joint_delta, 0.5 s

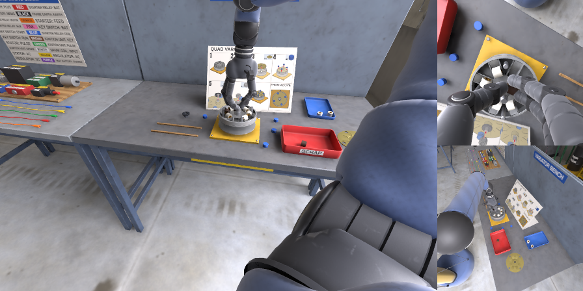R joints -5 125 4 117 -69 29 67, 566 -584 132, 3 2 -100, 52 85 3, 4, tips 0 -15 176, 15 5 176, -15 18 178. Torso joints 537. Base. Head -43 39. Camera 116 -66 483, 57 -53 -63, -68 -73 0

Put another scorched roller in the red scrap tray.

R500504502496498506497496t500508497i500498499m500489496
